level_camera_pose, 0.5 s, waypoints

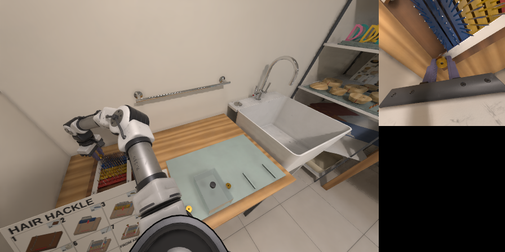R -502 595 418, 0 100 0, -5 0 -100, 24. Base. Camera 1420, 0 66 75, 100 0 0
R375649354500600500495500400024 B500500500

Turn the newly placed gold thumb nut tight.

R375649354500600500495500400039
